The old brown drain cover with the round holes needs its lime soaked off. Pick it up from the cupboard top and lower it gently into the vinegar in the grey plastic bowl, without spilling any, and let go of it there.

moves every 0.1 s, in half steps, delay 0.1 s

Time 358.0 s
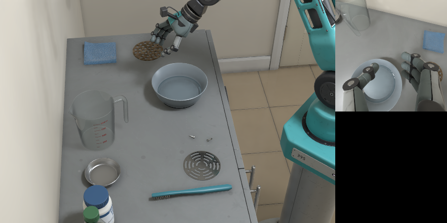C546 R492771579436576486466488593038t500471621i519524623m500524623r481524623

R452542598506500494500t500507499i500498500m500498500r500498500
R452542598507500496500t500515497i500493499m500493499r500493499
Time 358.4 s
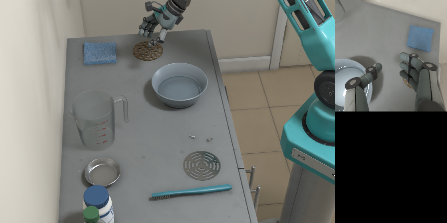C546 R482780600439579490465485592027t500478620i519521623m500521623r481521623

R454544596507500496500
R454548591506500494500
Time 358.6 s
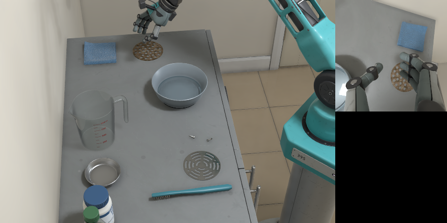C546 R477785610441580491464484592032t500477621i519523623m500523623r481523623

R459558573504500496500
R463570549504500499500
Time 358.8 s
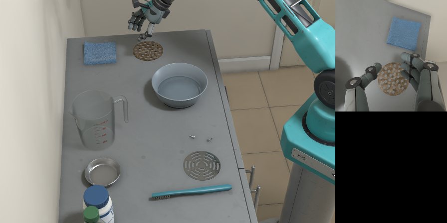C546 R472790619443582492463483591034t500475622i519524623m500524623r481524623

R474570525
R483558508
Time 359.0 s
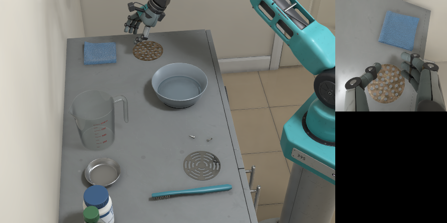C546 R469798623443582493463482591035t500475622i519524623m500524623r481524623

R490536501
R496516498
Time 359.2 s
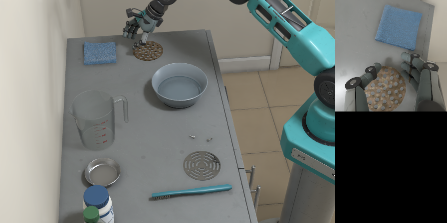C546 R467803624443582493463482591035t500474622i519524623m500524623r481524623

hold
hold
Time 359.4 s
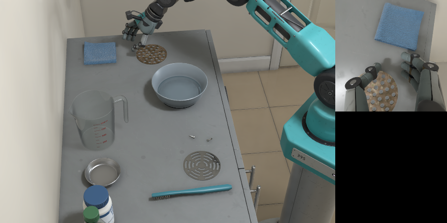C546 R467805624443582493463482591035t500474622i519524623m500524623r481524623

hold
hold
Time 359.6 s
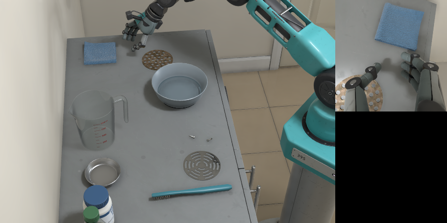C546 R467805624443582494463481591035t500474622i519524623m500524623r481524623

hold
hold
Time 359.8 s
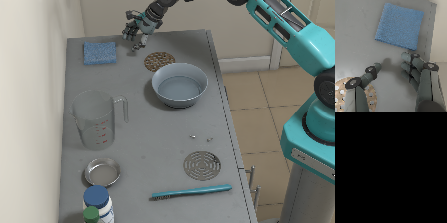C546 R467805624443582494463481591035t500474622i519524623m500524623r481524623

R507500490
R516500476
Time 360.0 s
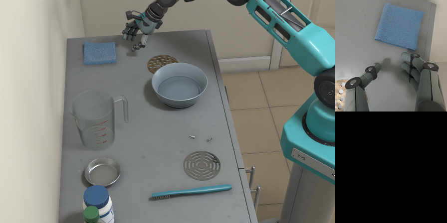C546 R467805623443582494463481591035t500474622i519524623m500524623r481524623

R526500458
R535502444
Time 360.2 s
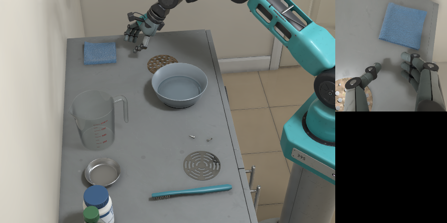C546 R469805620442582494464481591035t500474622i519524623m500524623r481524623

R541502439
R540502440
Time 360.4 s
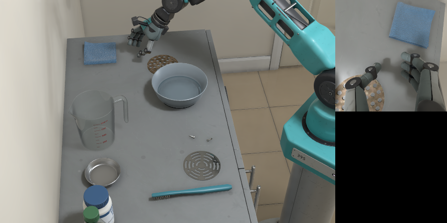C546 R473805614442581494464481591035t500474622i519524623m500524623r481524623

R531502451
R521502467
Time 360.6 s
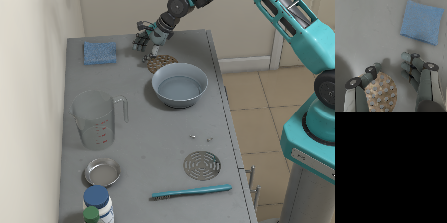C546 R477805608442581494464481591035t500474622i519524623m500524623r481524623

R512502483
hold
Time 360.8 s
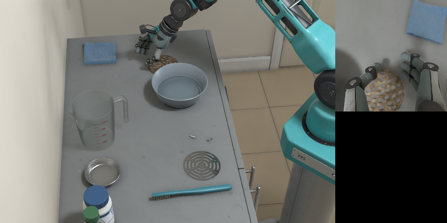C546 R479805605442581494464481591035t500474622i519524623m500524623r481524623

hold
hold
R499508499
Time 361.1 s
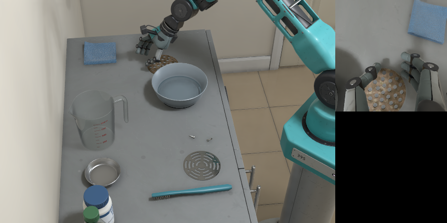C546 R479805605442582494463481591035t500474622i519524623m500524623r481524623

R499516499
R497524497
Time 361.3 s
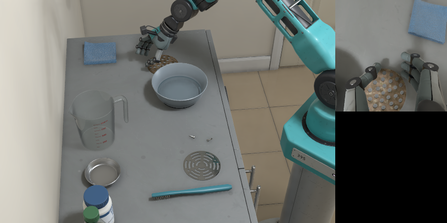C546 R479806605443582494463481591035t500474622i519524623m500524623r481524623

R497524497
R497524497
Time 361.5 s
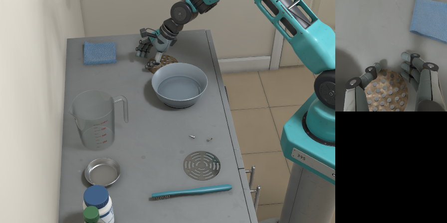C546 R479809605443582494464481591035t500474622i519524623m500524623r481524623

R501520499
R514512500
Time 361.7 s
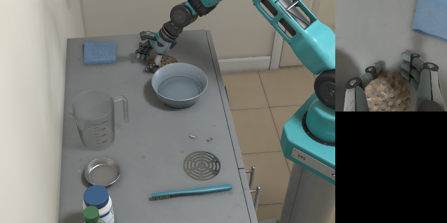C546 R479811604443582493463482591035t500474622i519524623m500524623r481524623

R535506502
R561506506
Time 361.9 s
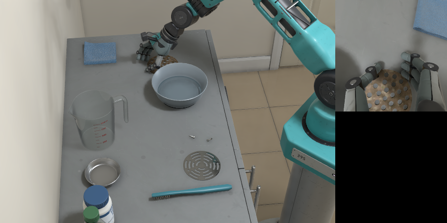C546 R480811604442581494463481591034t500475622i519524623m500524623r481525623

R578506506t500498500
R590506508
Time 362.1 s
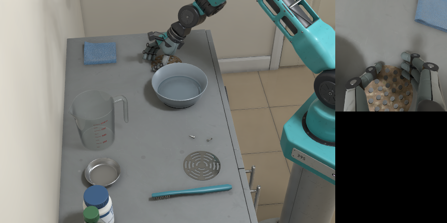C546 R487811605442581494464481591034t500475622i519524623m500524623r481526623

R596506508r500498500
R597506509
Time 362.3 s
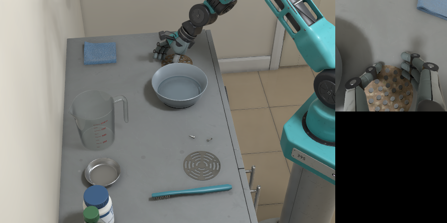C546 R496811606442581494464481591034t500475621i519524623m500524623r481526623

R597506509t500497501
R596506508r500497500
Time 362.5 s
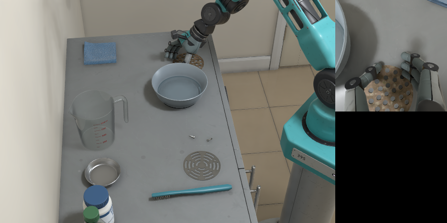C546 R505811607442581494464481591034t500475621i519524623m500524623r481526623

R589506506
R571506505t500497501r500497500
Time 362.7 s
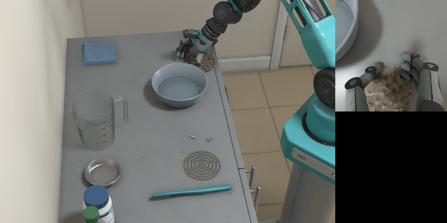C546 R515811608442581494464481591034t500475621i519524623m500524623r481526623

R551506504r500497500
R528508501t500496501r500497500
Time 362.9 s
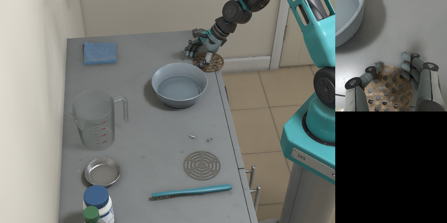C546 R521811608442581494464481591035t500475622i519524623m500524623r481526623

R513508502
Rr500497500
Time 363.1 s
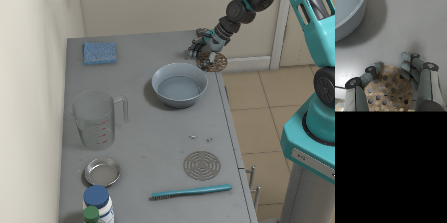C546 R523811609442581494464481591035t500475622i519524623m500524623r481525623

hold
R504504499500498497500r500497500
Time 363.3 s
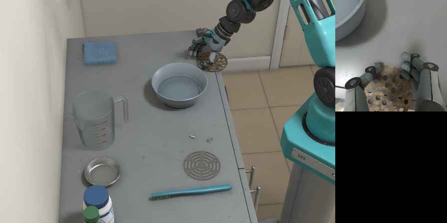C546 R523811609442581494464481591035t500474622i519524623m500524623r481525623

R504490499501498499500
R507474499506496500500
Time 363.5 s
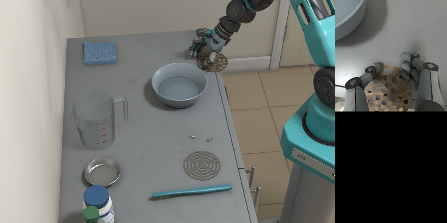C546 R524811609442582493463481591036t500474622i519524623m500524623r481524623

R517470500517488506500t500499500r500499500
R528480501529478511500t500502499r500501499
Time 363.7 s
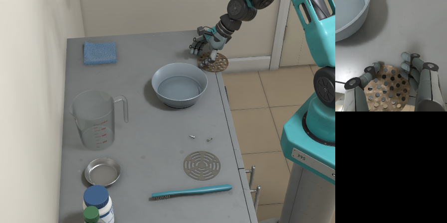C546 R524808609442581495461478590038t500472622i519524623m500524623r481523623

R541490502538470514500r500502500
R548494501543464517500
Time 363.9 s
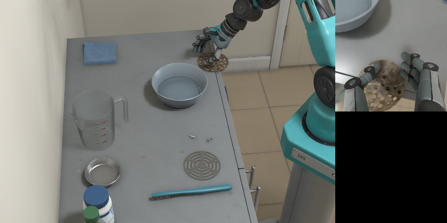C546 R528806609439579499455466582037t500472622i519524623m500524623r481523623

R551496501546462517500t500501500
R551498501548462518500
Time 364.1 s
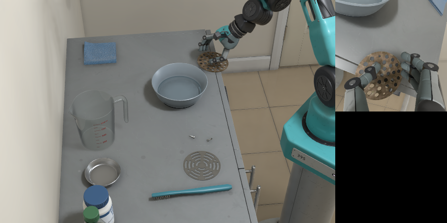C546 R533805609434575503447450569036t500473622i519524623m500524623r481524623

R551496501548462518500
R552496503548462518500
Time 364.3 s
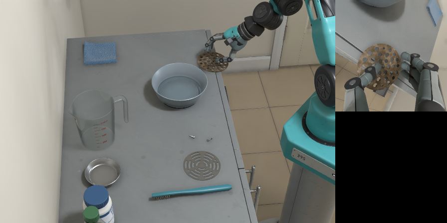C546 R538805609428569506443436552036t500474622i519524623m500524623r481524623

R549498503546464517500
R547502503543466517500
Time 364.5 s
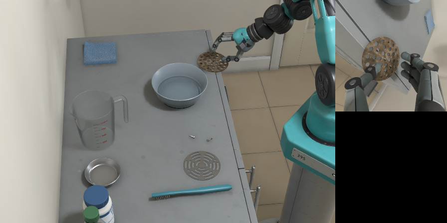C546 R543804610423563508442425533036t500474622i519524623m500524623r481524623

R537518501535472514500
R525534501524480510500t500502500i500499500m500499500r500498500
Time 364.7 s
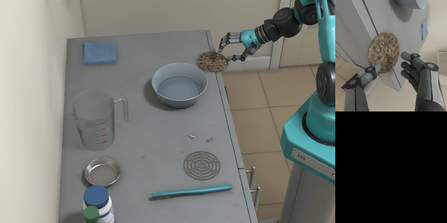C546 R548805610419558508444419515036t500474622i519524623m500524623r481524623

R508548500513488505500t500505500i500495500m500495500r500495500
R494552500t500505500r500495500
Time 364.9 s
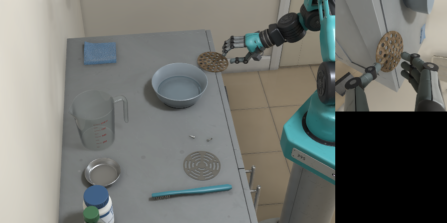C546 R550809610416554507446416505035t500474622i519524623m500524623r481524623

R479538501t500505500i500495500m500495500r500495500
R472518502t500505500i500495500m500495500r500495500
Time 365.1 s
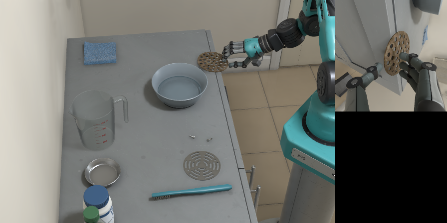C546 R549814610416554506446416504028t500477622i519520623m500520623r481520623

R477504502t500505500i500495500m500495500r500495500
Rt500505500i500495500m500495500r500495500
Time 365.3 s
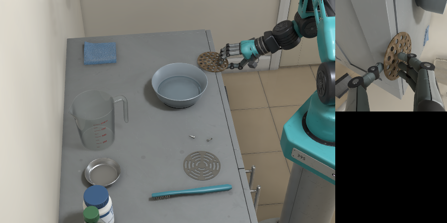C546 R546815610416554506446416504023t500480622i519518623m500518623r481518623

Rt500505500i500495500m500495500r500495500
Rt500505500i500495500m500495500r500495500
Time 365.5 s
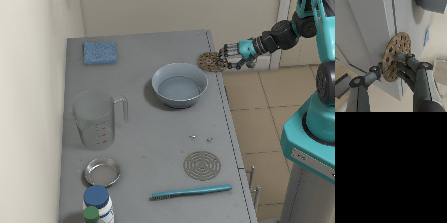C546 R545815610416554506446416504018t500483622i519515623m500515623r481515623

Rt500505500i500495500m500495500r500494500
Rt500505500i500495500m500495500r500494500
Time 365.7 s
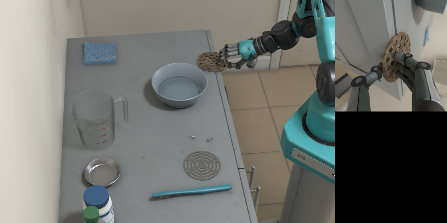C546 R545815610416554506446416504013t500485622i519512623m500513623r481512623

Rt500505500i500495500m500495500r500494500
Rt500505500i500495500m500495500r500494500
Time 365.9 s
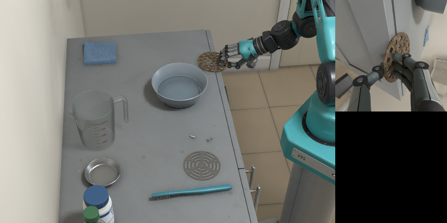C546 R545815610416554506446416504007t500488622i519510623m500510623r481509624

Rt500501500i500499500m500499500r500498499
Rt500510496i500495498m500495498r500494497
Rt500519489i500490495m500490495r500489494
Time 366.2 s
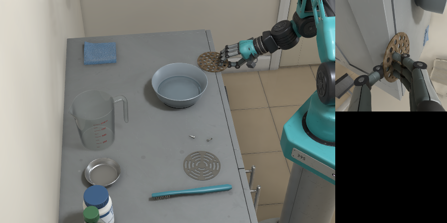C546 R545815610416554506446416504006t500488622i519509624m500509624r481509624

Rt500525484i500486493m500486493r500485492
R500500500t500522486r500484492
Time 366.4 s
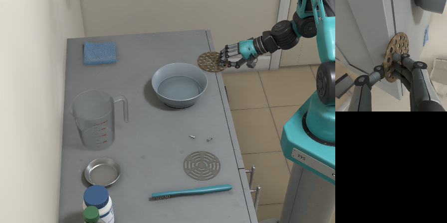C546 R545815610416554506446416504003t500491621i519509623m500508623r481508624

R497486500t500521487i500485493m500485493r500483492
R492468500t500521488
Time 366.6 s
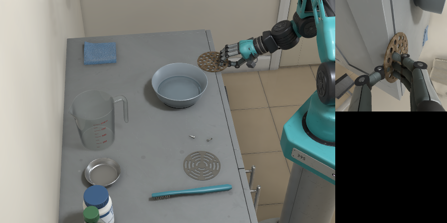C546 R545815610416554506447416504001t500492620i519508623m500508623r481508623

R475450497
R455440496
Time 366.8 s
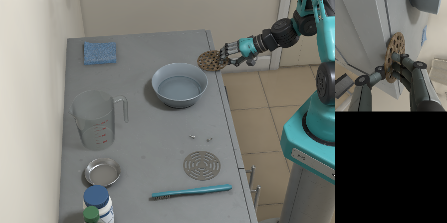C546 R545812610416554506446416504000t500493620i519507622m500507622r481506623

R439434494
R436432494
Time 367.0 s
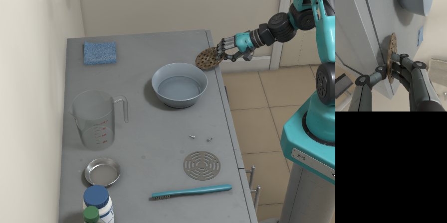C546 R540806610416554506446416504000t500494619i519506622m500506622r481505622

R437426491500502497500t500517490
R439420489500504497500
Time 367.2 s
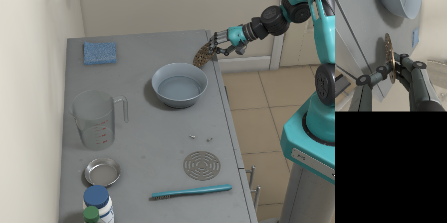C546 R534799609416555506446416504000t500496619i519507623m500506622r481506623

R442412483499506496500t500515492i500485493m500486493
R445410475499510493500
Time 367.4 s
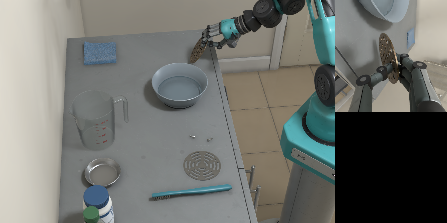C546 R527790608417556507445417505000t500496618i519507623m500506623r481506623

R445424451497514489500
R445444428495520483500
